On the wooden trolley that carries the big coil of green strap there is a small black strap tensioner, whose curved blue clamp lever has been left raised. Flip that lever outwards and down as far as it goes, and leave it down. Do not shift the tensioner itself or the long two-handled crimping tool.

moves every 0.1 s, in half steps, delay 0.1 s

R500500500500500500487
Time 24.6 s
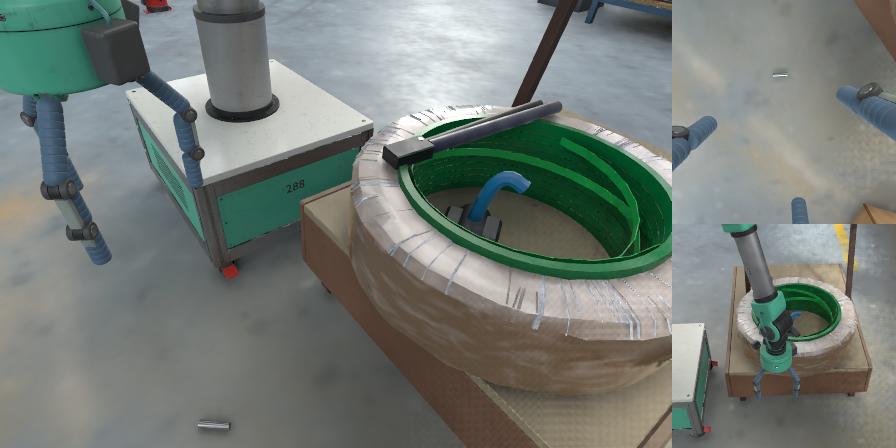C541 R447566329500600500582500558128e445374378

R513500507
R532500517500500500474
R557500531
R576500541500500500461
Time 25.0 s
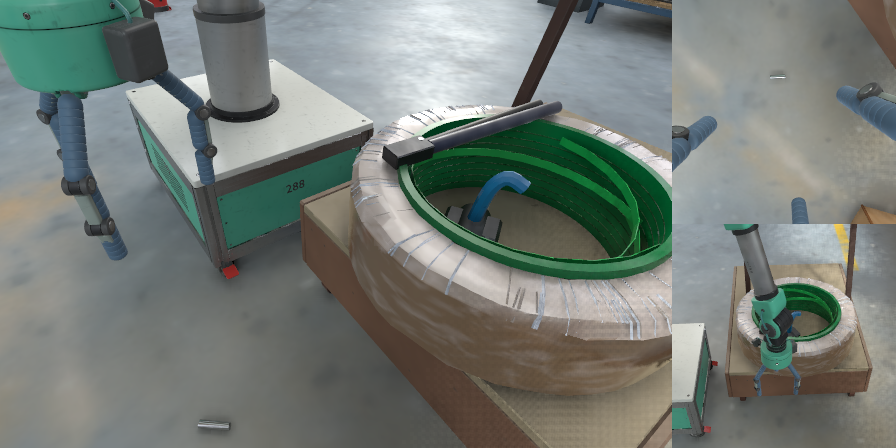C541 R453566332500600500582500558117e450373379

R589500548
R597500551500498500483
R600502553
R602502552502500499485
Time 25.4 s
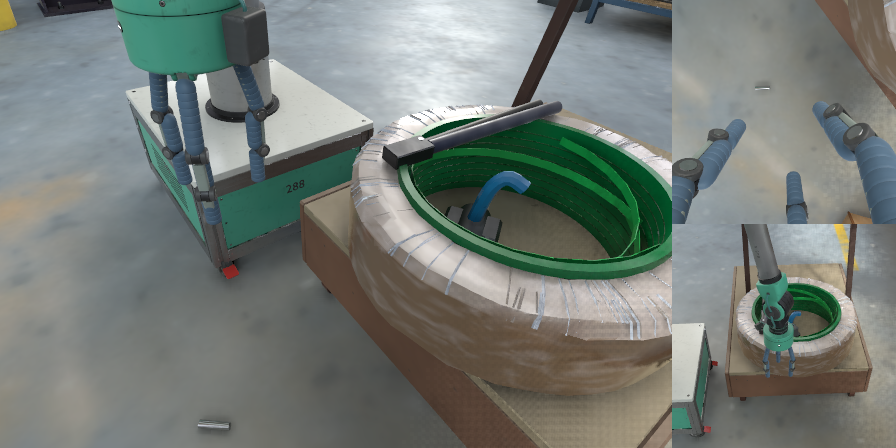C541 R473567343499600500581501558077e465371383

R600500553
R600502553501500497485
R600502553
R600504553499500498485
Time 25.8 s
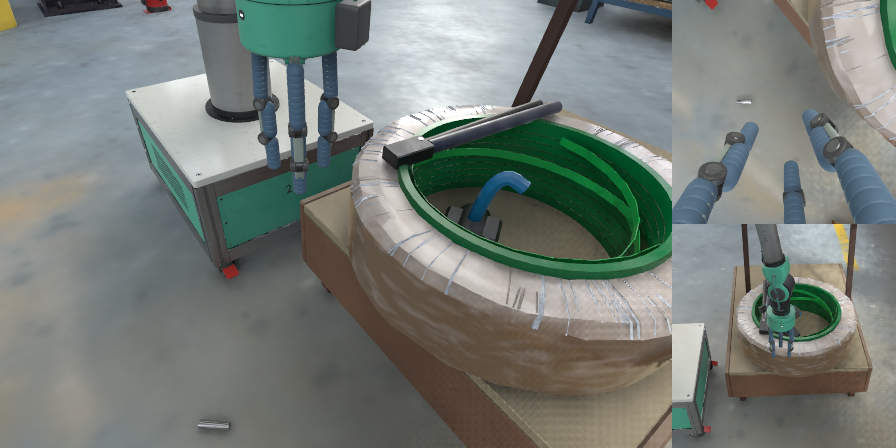C541 R491567353500600500581500558052e478370387

R600504553
R600504553502498499485
R600502552
R600504553501500497484
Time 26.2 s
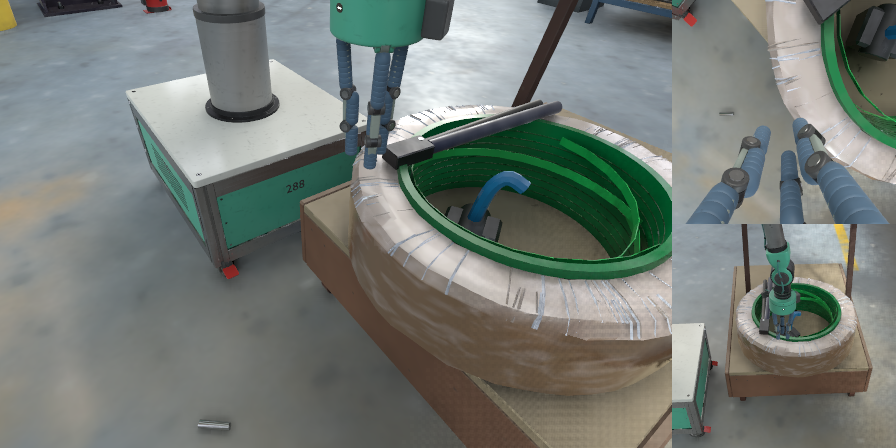C541 R512568364499600500581501559026e495371394

R600504553
R600506553
R601506551
R600506552
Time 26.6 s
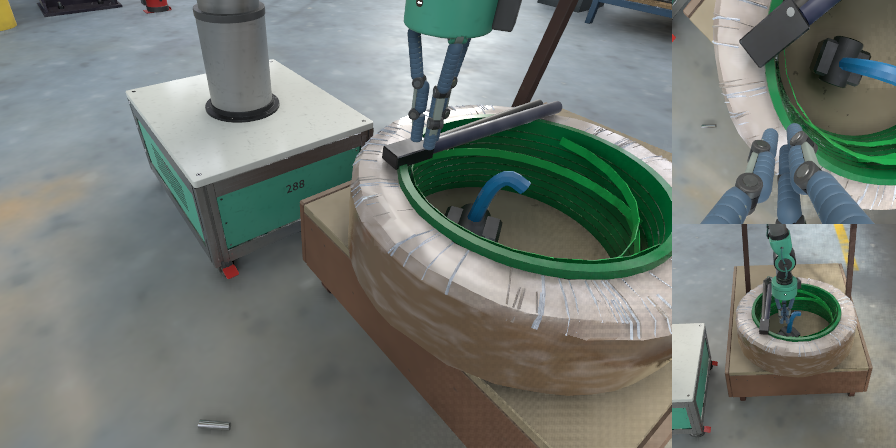C541 R535569377500600500581501559012e515372405

R593506548
R581504543502498499500
R566504535
R551502528
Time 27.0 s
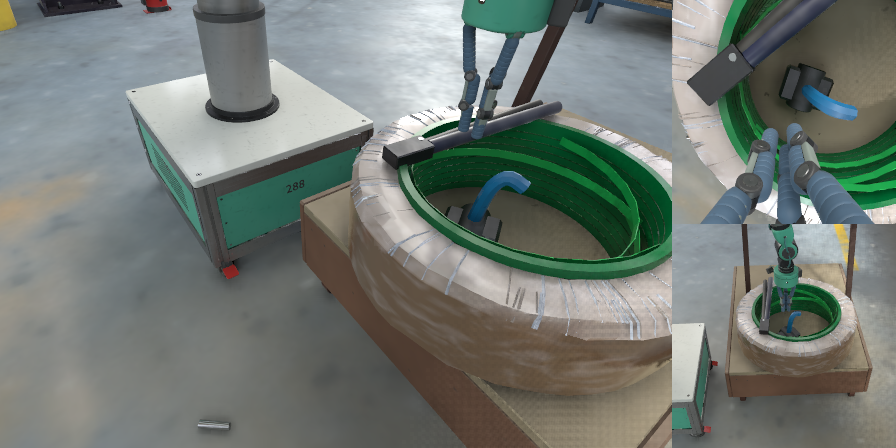C541 R551570385499600500581501559012e525374412

R532502517
hold
R503500501
hold
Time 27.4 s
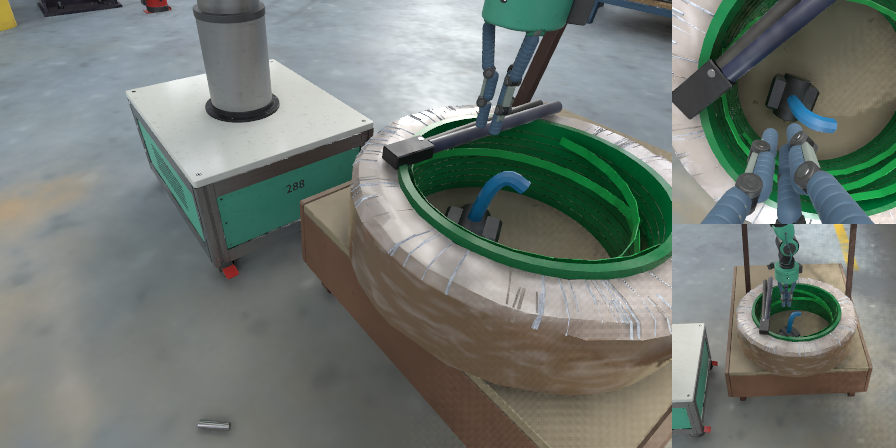C541 R557571388500600500581500559012e529375416

hold
R496516502
R492540506500502500500
R489566510
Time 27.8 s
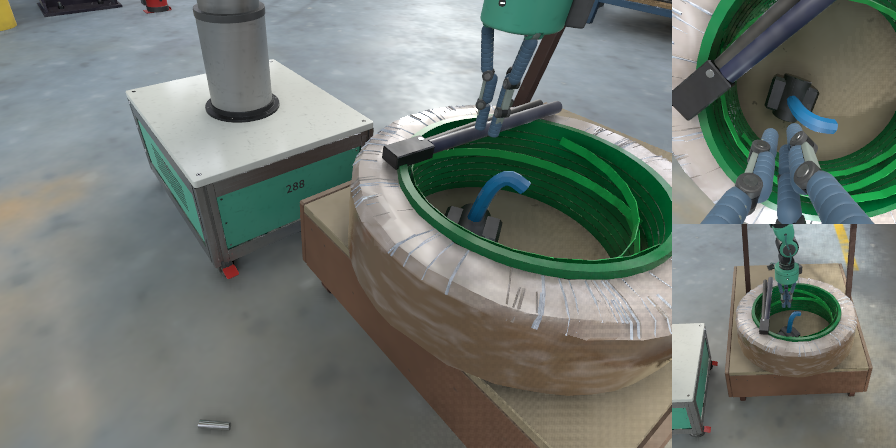C541 R557573389500600501581500559012e529376416

R492578506497502499500
R494580505497502499500
R501570502499502498500
R507554496
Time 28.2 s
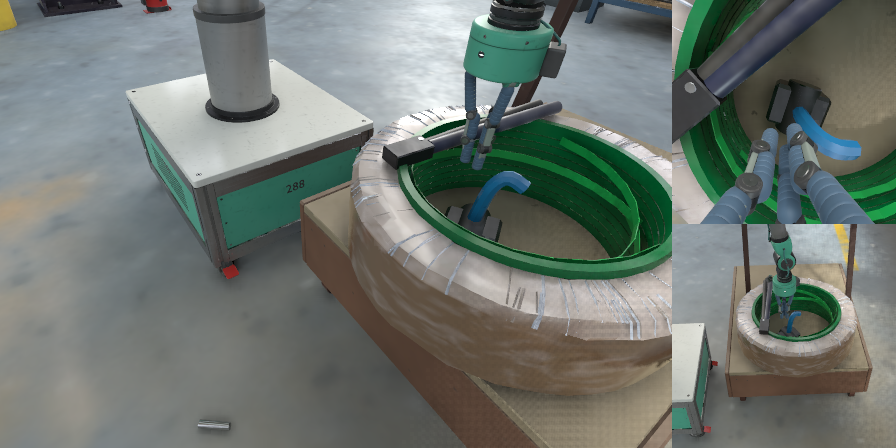C541 R555589390500600500582500558012e531390415

R514540493
R522526491
R529516487
R530514484
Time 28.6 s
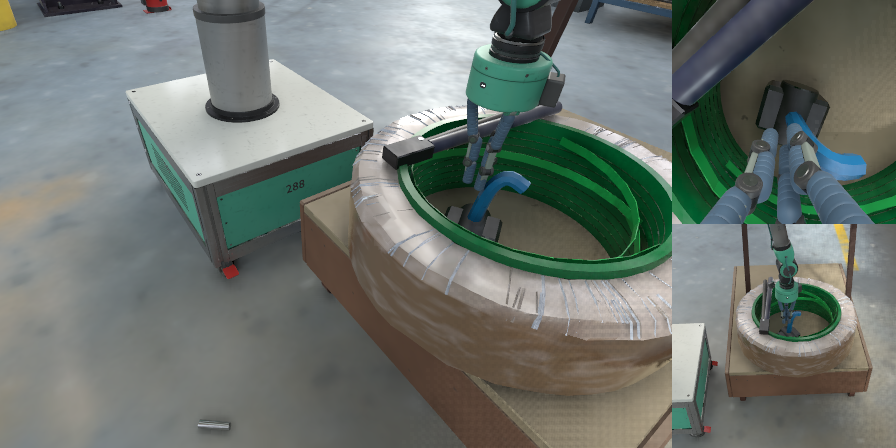C541 R559597388500600500582500558012e532400414

R532516483
R530518484
R528518485
R521520489
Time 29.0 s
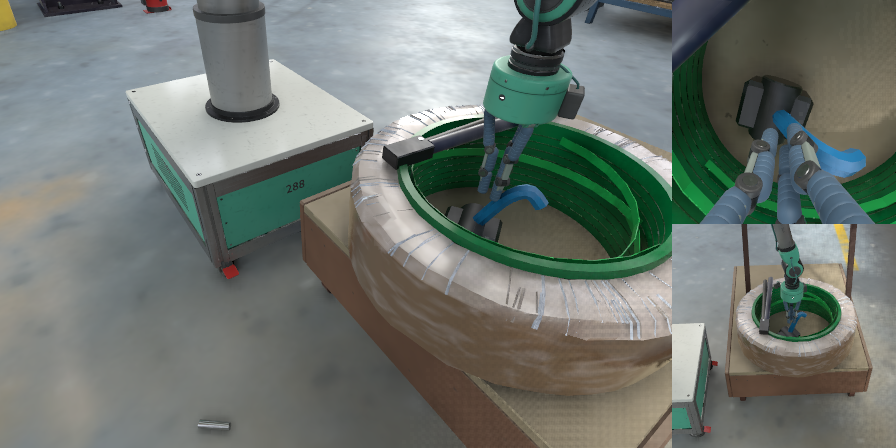C541 R565600385500600500582500558012e534404415

R516516492
R511514494
R507510496
R505508497
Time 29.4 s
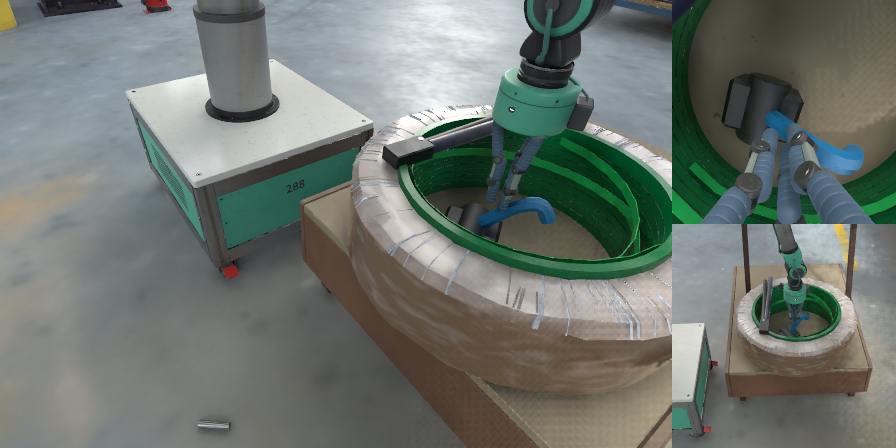C541 R568603384500600500582500558012e535409415

R504508498
R502508499
R502506499
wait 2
R495486503
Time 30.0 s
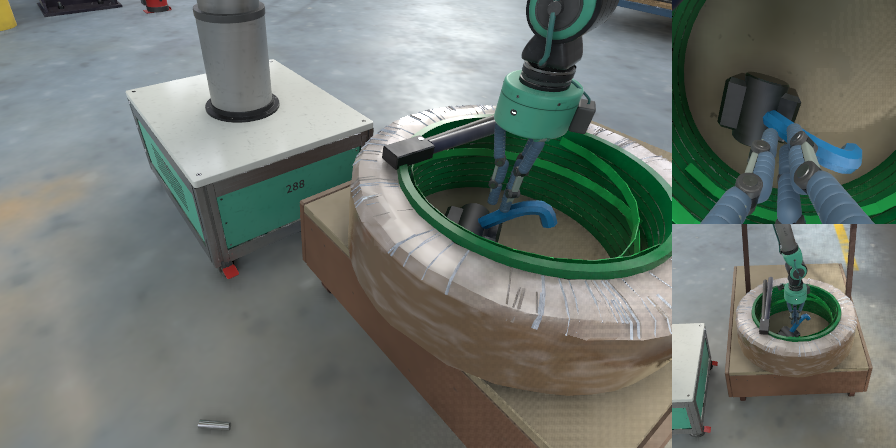C541 R569603384500600500582500558012e535410415

R488462504500502500540
R487436505500502500540
R489420506500500500540
R490410507501498502540
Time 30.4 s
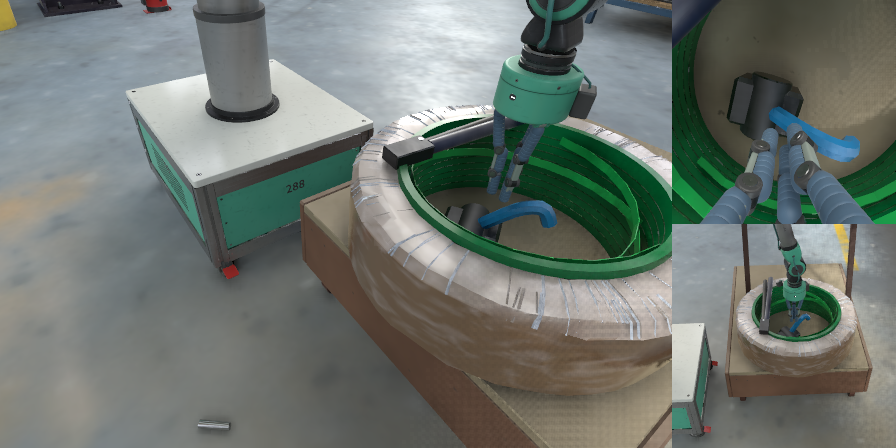C541 R567594384501600500582500557026e534398415

R489404506501500502540
R491402505501500502540
R491404505501500502540
R493410504501500502535
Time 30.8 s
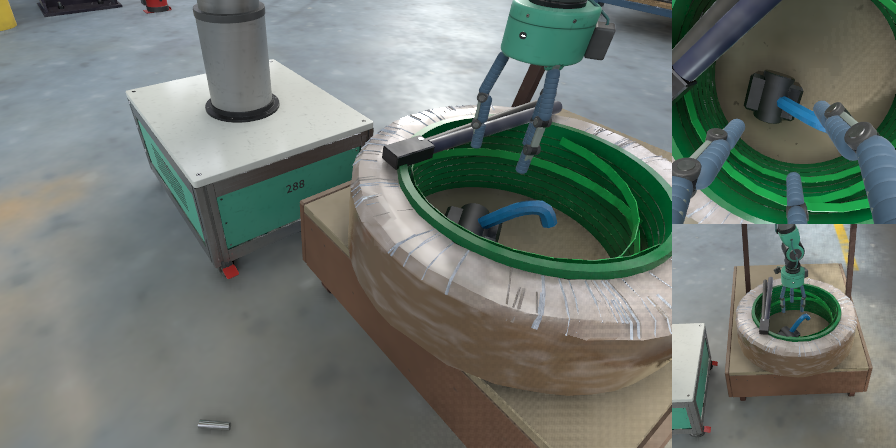C541 R565577385501600499582500557093e533383417

R493422504
R495434503
R496448502
R498470501
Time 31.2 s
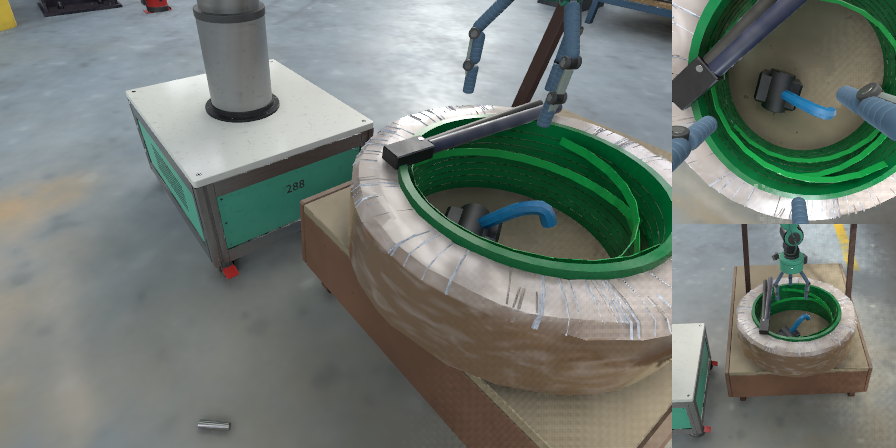C541 R564560386501600499582500557127e530367419

hold
hold
hold
hold
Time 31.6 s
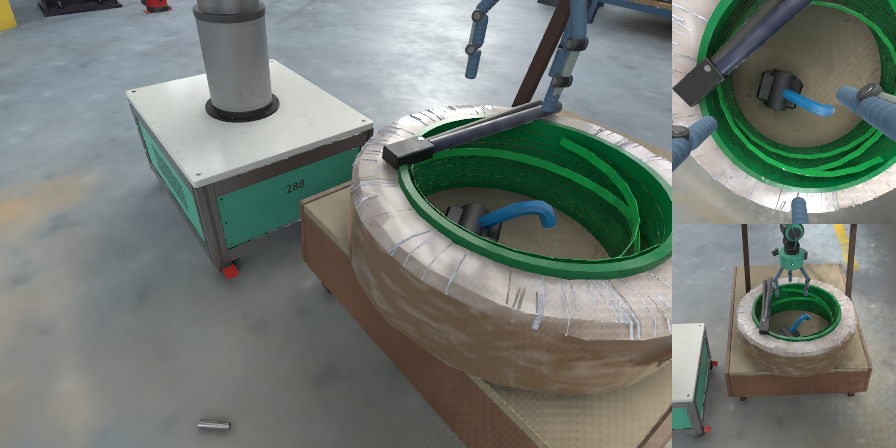C541 R563557386500600500582500557127e529364420

hold
hold
hold
hold
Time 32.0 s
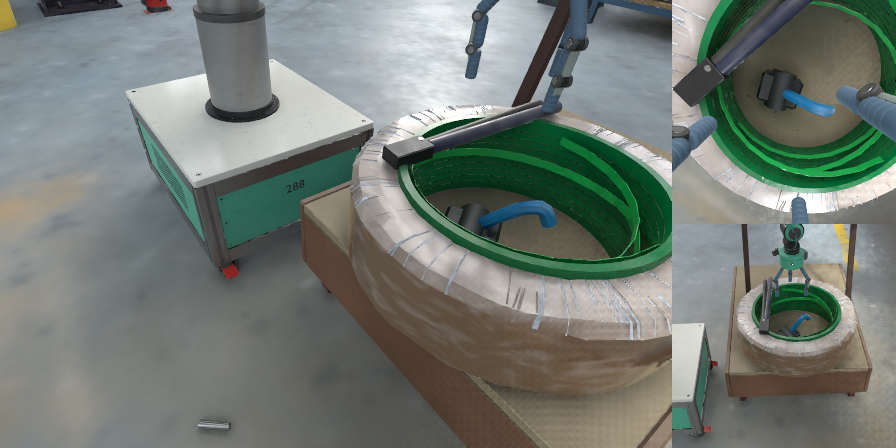C541 R563557386500600500582500557128e529364420

hold
hold
hold
hold
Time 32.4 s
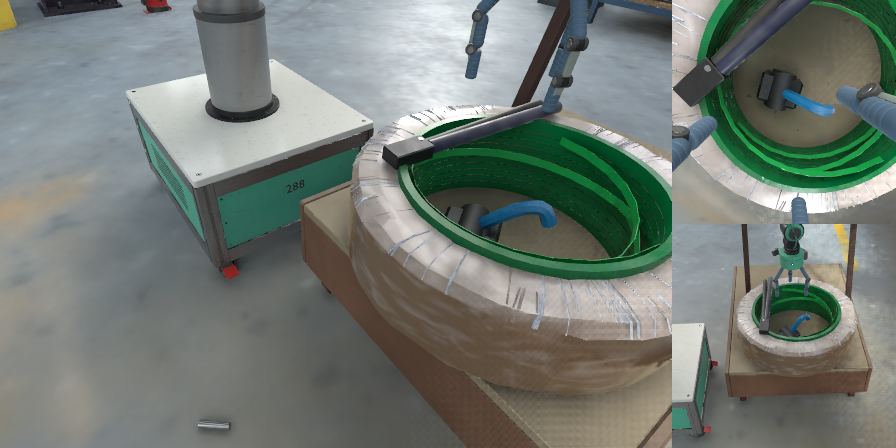C541 R563557386500600500582500557128e529364420

done
